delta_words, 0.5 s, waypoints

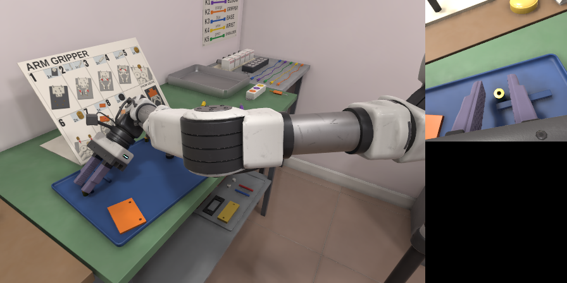R -290 429 477, -54 59 -61, -75 1 67, 29. Base. Camera 467, 2 53 85, 100 -4 0

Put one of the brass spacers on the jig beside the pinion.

R down 12 tipaway 0 close 29 B500500500
